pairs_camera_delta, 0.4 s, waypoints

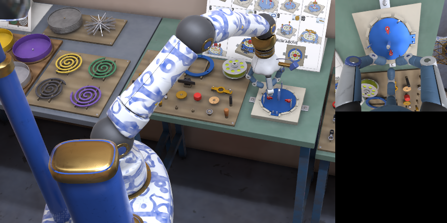R 321 -74 1795, 18 70 70, -81 50 -29, 23, tips 0 -20 132, 17 10 132, -17 10 132. Base. Camera 1317, -10 -69 -71

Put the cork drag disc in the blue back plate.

position x=-56 y=-5 z=+0 rotation rx=+1.9 ry=+6.7 rz=+8.2 grip=+20 thumb thumb_x=+0 thumb_y=-9 thumb_z=+0 index index_x=+9 index_y=+5 index_z=+0 middle middle_x=-9 middle_y=+5 middle_z=+1 | base forward=+0 left=+0 turn_left=+0.0
